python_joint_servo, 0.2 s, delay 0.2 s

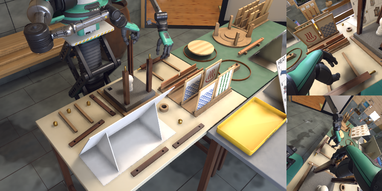R joints 88 36 -84 123 90 -58 -3, 310 60 276, -1 -1 -100, 1 100 -1, 16, tips 16 35 124, 23 66 125, 4 66 124, -10 40 66, -21 39 59. L joints -54 59 27 133 56 -42 27, 313 287 101, -7 -28 -96, -100 8 5, 27, tips 15 -26 124, 24 -68 126, 6 -68 125, -10 -40 66, -22 -39 59. Torso joints 323. Base. Camera 1241 -667 980, -55 49 -67, 66 75 1
right.servo_j([1.540, 0.623, -1.470, 2.149, 1.575, -1.019, -0.046])
right.gripper.move(0.016)
right.move_thumb(0.016, 0.035, 0.124)
right.move_index(0.023, 0.066, 0.125)
right.move_middle(0.004, 0.066, 0.124)
right.move_ring(-0.010, 0.040, 0.066)
right.move_little(-0.021, 0.039, 0.059)
left.servo_j([-0.935, 1.038, 0.476, 2.327, 0.978, -0.730, 0.464])
left.gripper.move(0.027)
left.move_thumb(0.015, -0.026, 0.124)
left.move_index(0.024, -0.068, 0.126)
left.move_middle(0.006, -0.068, 0.125)
left.move_ring(-0.010, -0.040, 0.066)
left.move_little(-0.022, -0.039, 0.059)
torso.move(0.323)
base.move(0.000, 0.000, 0.000)

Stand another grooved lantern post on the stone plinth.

right.servo_j([1.542, 0.619, -1.468, 2.144, 1.578, -1.021, -0.046])
right.gripper.move(0.002)
right.move_thumb(0.017, 0.049, 0.119)
right.move_index(0.022, 0.060, 0.123)
right.move_middle(0.004, 0.060, 0.121)
left.servo_j([-0.951, 0.760, 0.286, 2.497, 0.325, -0.887, 0.570])
left.move_ring(-0.010, -0.040, 0.067)
left.move_little(-0.021, -0.039, 0.059)
